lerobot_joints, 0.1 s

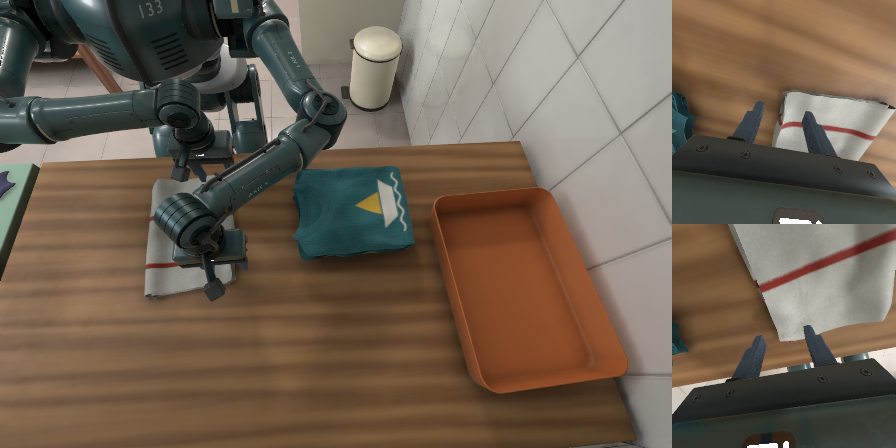R joints 94 -8 -88 87 -86 92 -85, 342 134 55, -1 -1 -100, 1 -100 1, 54. L joints 82 29 -73 76 80 -102 -132, 550 168 47, 0 0 -100, 5 -100 0, 54. Torso joints 255. Base. Camera 751 349 665, -41 6 -91, 7 100 3
{"right_j1.pos": 94.1, "right_j2.pos": -8.2, "right_j3.pos": -87.9, "right_j4.pos": 87.2, "right_j5.pos": -85.6, "right_j6.pos": 92.0, "right_j7.pos": -84.8, "right_grip.pos": 49, "left_j1.pos": 82.3, "left_j2.pos": 29.1, "left_j3.pos": -72.6, "left_j4.pos": 76.4, "left_j5.pos": 80.2, "left_j6.pos": -101.5, "left_j7.pos": -132.1, "left_grip.pos": 49, "t1.pos": 255.3, "forward.pos": 0.0, "left.pos": 0.0, "turn_left.pos": 0.0}

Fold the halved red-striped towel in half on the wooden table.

{"right_j1.pos": 94.3, "right_j2.pos": -8.4, "right_j3.pos": -87.7, "right_j4.pos": 85.7, "right_j5.pos": -85.6, "right_j6.pos": 92.3, "right_j7.pos": -86.1, "right_grip.pos": 49, "left_j1.pos": 82.8, "left_j2.pos": 29.2, "left_j3.pos": -72.3, "left_j4.pos": 77.2, "left_j5.pos": 80.6, "left_j6.pos": -102.4, "left_j7.pos": -131.4, "left_grip.pos": 49, "t1.pos": 255.3, "forward.pos": 0.0, "left.pos": 0.0, "turn_left.pos": 0.0}
